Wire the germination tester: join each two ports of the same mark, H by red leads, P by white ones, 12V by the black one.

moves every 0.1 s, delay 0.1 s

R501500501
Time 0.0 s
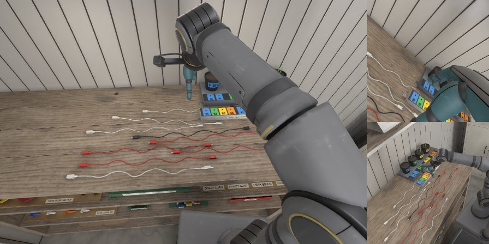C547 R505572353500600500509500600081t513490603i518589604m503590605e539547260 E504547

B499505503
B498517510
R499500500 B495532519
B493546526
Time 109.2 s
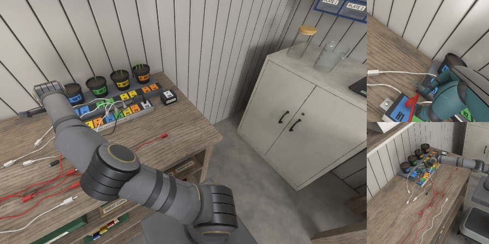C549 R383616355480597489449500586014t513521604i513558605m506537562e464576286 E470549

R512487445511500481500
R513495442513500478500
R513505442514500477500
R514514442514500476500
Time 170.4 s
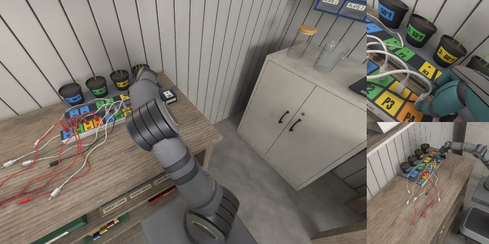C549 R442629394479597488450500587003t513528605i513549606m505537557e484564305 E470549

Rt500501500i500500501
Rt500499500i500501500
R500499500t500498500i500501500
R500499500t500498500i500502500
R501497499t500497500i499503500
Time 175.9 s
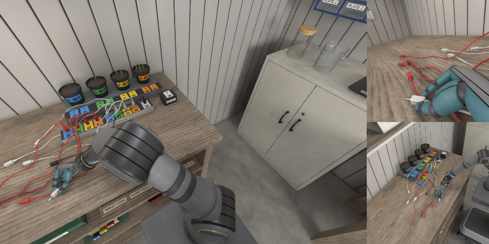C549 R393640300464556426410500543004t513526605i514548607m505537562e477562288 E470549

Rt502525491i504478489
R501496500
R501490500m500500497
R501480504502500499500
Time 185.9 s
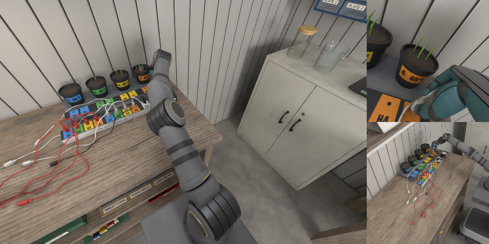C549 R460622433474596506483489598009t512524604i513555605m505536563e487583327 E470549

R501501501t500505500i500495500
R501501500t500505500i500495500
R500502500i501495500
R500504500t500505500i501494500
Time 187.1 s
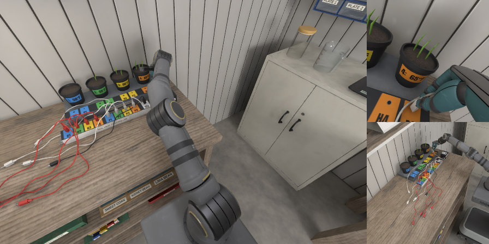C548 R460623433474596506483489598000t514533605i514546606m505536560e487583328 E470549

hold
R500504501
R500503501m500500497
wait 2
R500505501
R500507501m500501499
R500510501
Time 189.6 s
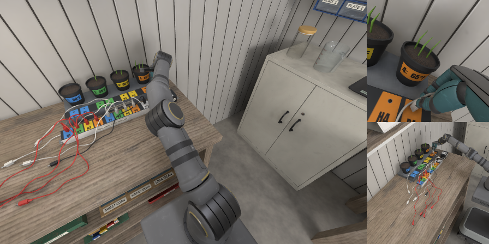C549 R460624433474596506483489598000t514532605i514547606m505537555e487584327 E470549

R501498500t499489499i499511499m500500505
R501497499t499488500i499511499m500500502
R503492496t499493500i499509499m500500502
R504487493t500498500i499506499
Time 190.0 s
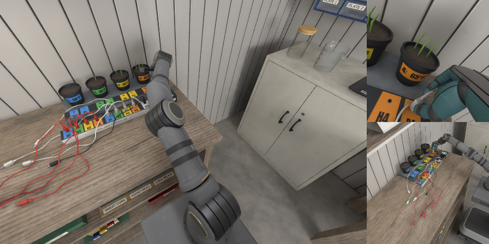C549 R460623433474596506483489598013t513521604i513557605m505537560e487584327 E470549

R503483493m500500502
R500479492i499501500
R492473485i500498501
R482467473500499501500i500497501
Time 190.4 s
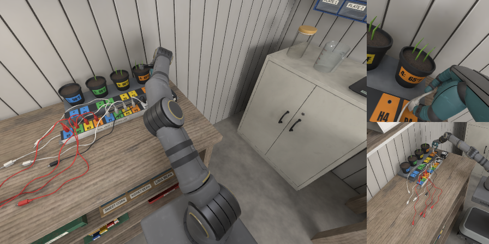C549 R461618430474596506483489598016t513521604i512561605m505537562e486580324 E470549

R471468458499497502500i500496500
R462474447497495503500i500497500
R457484440496493503500e487471453
R455492437496492503500e490474453
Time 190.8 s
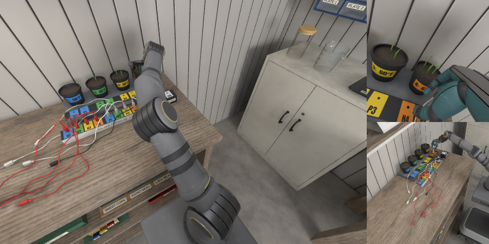C549 R451609418472596504480490597014t513521604i512558605m505537562e483572315 E470549

R455497436496491504500e494476454
R455499436495491504500
R455500436495490504500
R454500436495491504500
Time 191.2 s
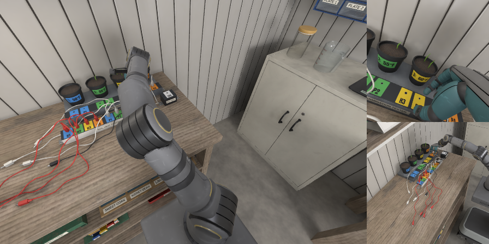C549 R436607398468595498471492595014t513521604i512558605m505537562e480564300 E470549

R454500436495491504500
R454500436495491504500e505488468
R455500436496490504500e504491470
R455500436496490504500e504493473
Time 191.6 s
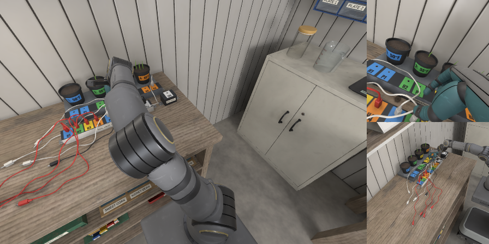C549 R421607378464593490462495593014t513521604i512558605m505537562e482559289 E470549

R455500437496491504500
R454500437495491504500
R454500437495491504500
R454500437495491504500
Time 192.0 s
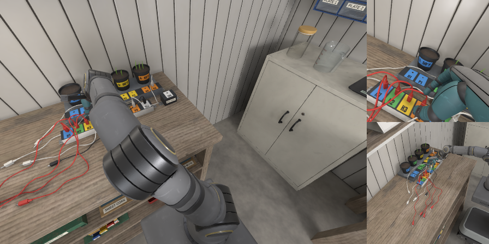C549 R407607358462591483453497588014t513521604i512558605m505537562e483557281 E470549

R454500436496491504500
R454500436496491504500e494504482
R454500436496490504500e491506482
R454501437496490504500
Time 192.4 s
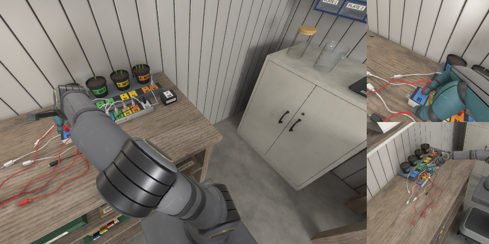C549 R392607337460588475445499584014t513521604i512558605m505537562e483557275 E470549

R455504437495491504500
R455510437495491504500
R454519436495491505500
R454529437496491505500
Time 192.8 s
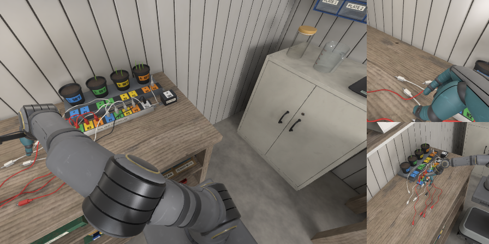C548 R377609317460585467437500577014t513521604i512558605m505537562e479560270 E470549

R455537438496491505500e476524489
R457542441496491504500
R464543449496491504500
R471539460496492504500
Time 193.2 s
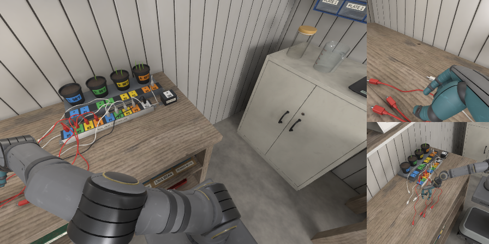C548 R362620298460582459429500571014t513521604i512558605m505537562e472566267 E470549

R481530474496494504500
R489521486
hold
R499505498
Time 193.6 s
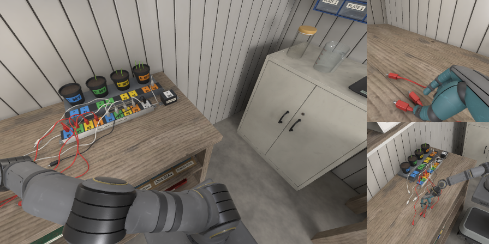C548 R356630289460579454425500566014t513521604i512558605m505537562e467572268 E470549

R500501499500499500500
hold
hold
hold
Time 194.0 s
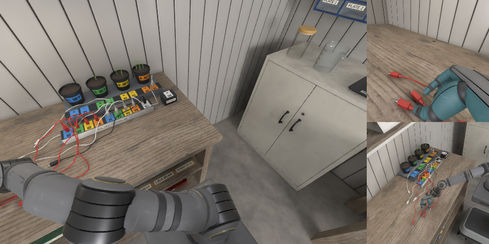C548 R356631288460579454425500566014t513521604i512558605m505537562e466573268 E470549

R498503494493500506500
R496507487486500512500e501495519
R494510482481500516500e499497523
R494511481480501517500e496503516
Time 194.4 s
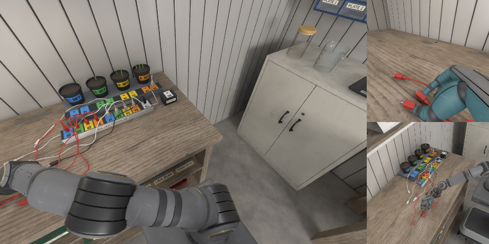C548 R354632286455572447424500565014t513521604i512558605m505537562e466572271 E470549

R496513487485501513500
R498515494
R499514498
R500511500
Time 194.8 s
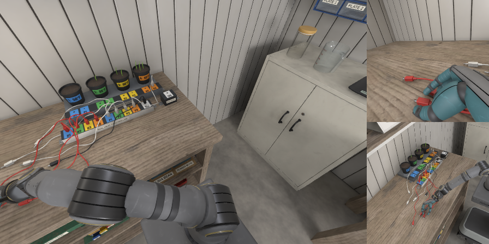C548 R353636281446557438425500566014t513521604i512558605m505537562e465574274 E470549

R503507498
R507504496
R511501492
R512501490i500499500
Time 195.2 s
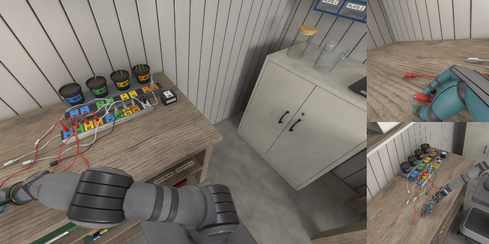C548 R353638280445556438425500566014t513521604i513558605m505537562e464575274 E470549

R510500492
R506499496
R501495501
R497492504
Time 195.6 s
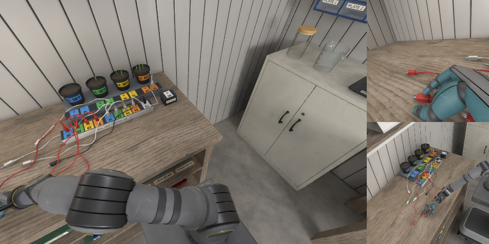C548 R356638278445556438425500566014t513521604i513558605m505537562e466573272 E470549

R496491504
hold
hold
R500498501
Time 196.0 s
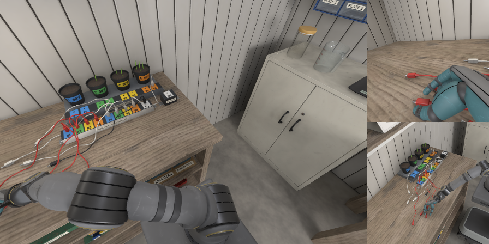C548 R355636279446556438425500566014t513521604i513558605m505537562e466572273 E470549

hold
hold
R498501503500496500500
R495503505500493500500
R495508506500493500500
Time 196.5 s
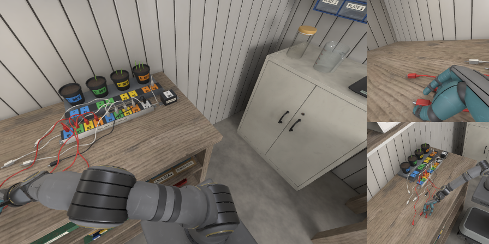C548 R355636279447556437423500564014t513521604i513558605m505537562e466572273 E470549

R497511505
R500511503
R501509501
hold
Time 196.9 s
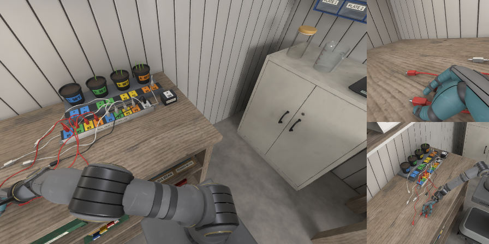C548 R354639280450556434420500560014t513521604i513558605m505537562e464575276 E470549

hold
R500501500
hold
hold
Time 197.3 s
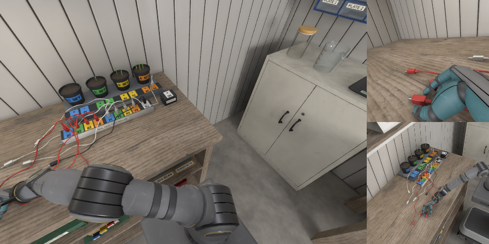C548 R354640280450556434420500560014t513521604i513558605m505537562e463576276 E470549

hold
R501499501t500502500i500497500
Rt500505500i500495500
Ri500494500
Rt500504500i500494500
Rt500504500i501494500
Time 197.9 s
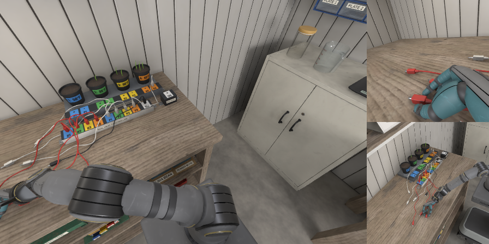C548 R354640280450556434420500560009t513524604i513554606m505537562e463576276 E470549

Rt500504500i501494500
Rt500504500i501494500
Rt500503499i500495498
Rt501510496i502488495m500500498
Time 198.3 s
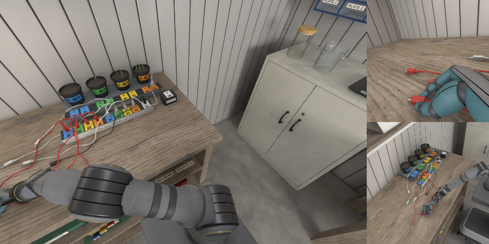C548 R354640280450556434420500560003t513527605i514549606m505537562e463576276 E470549

Rt501518493i503482491m500500497
Rt502521492i504481491
R501493501m500500497
R501485502
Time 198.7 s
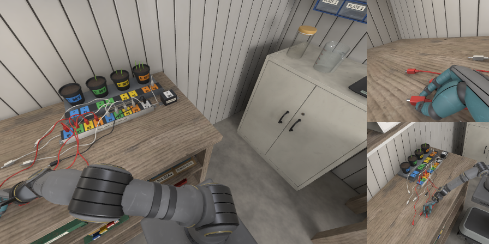C548 R354640280450556434420500560001t512528604i516546605m505537560e463576276 E470549

R502473508503500498500t504520492m500500497
R503462518505500496500
R506454535508500494500
R509450551511500492500m500500498
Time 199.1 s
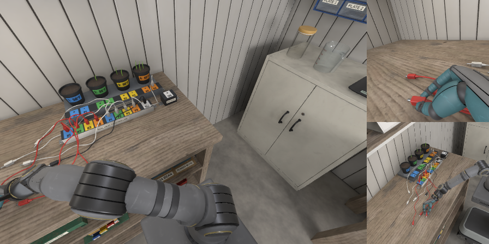C548 R354634282451558435420500560001t512528604i514546605m505537557e465573277 E470549

R514449563512501491500
R518449569513501490500e507492507
R523452571513501490500m500500498e505495509
R527455570513501490500
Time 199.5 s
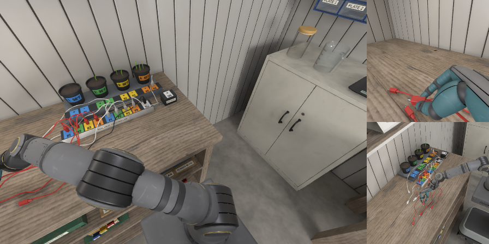C548 R357619299456569443420500560001t513528604i514546605m505537555e469569280 E470549

R531464569513501489500
R534472568513501489500
R537483566512500490500
R540490564512500490500
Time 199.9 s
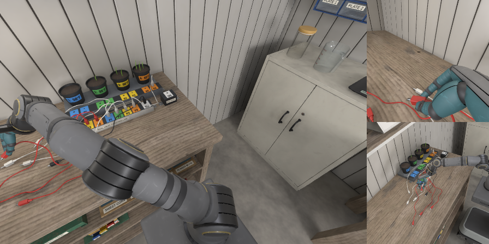C549 R367607320465581454421500561001t513528604i514546605m505537554e470568284 E470549

R543495562512500490500
R545497560513500490500
R547499558513501490500e506497512
R549499556513501490500e507496510
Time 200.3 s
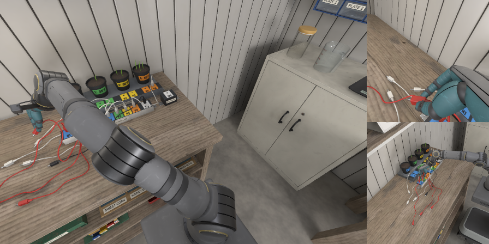C549 R380605340474590465421501561001t513528604i514546605m505537553e472567290 E470549

R551499554512501490500e508495509
R553498552512500490500e510494510
R555499550512500490500e511494509
R556499549513500490500e511494508
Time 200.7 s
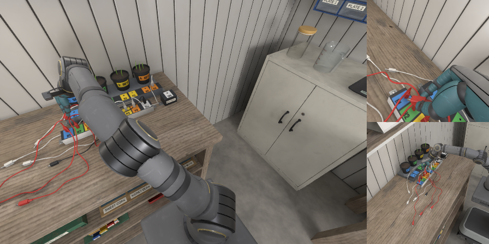C549 R396605358484596478422501562001t513528604i514546605m505537553e475566293 E470549

R558499547513500490500e511493507
R559499546513500490500
R560499545513501490500
R561500543512501490500
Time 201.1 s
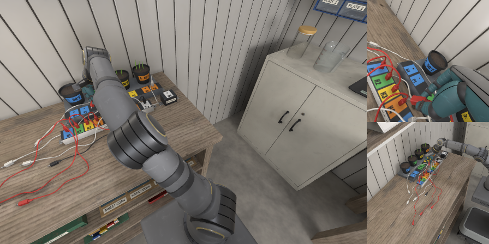C549 R414605373494599491422501562001t513528604i514546605m505537553e479563296 E470549

R561499542512501490500
R562500541512500490500
R563499540513500490500e511496506
R563500540513500490500e510497507
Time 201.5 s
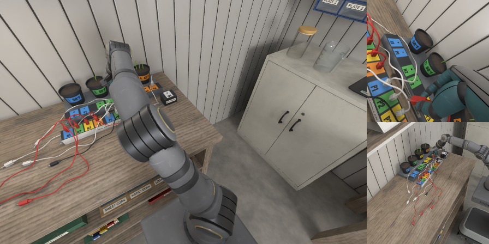C549 R433605386505600504422501563001t513528604i514546605m505537553e483561298 E470549

R562500540513500490500e509498509
R560500543513501490500e508500513
R551500548513501490500e504508521
R537501554513501490500e498518530
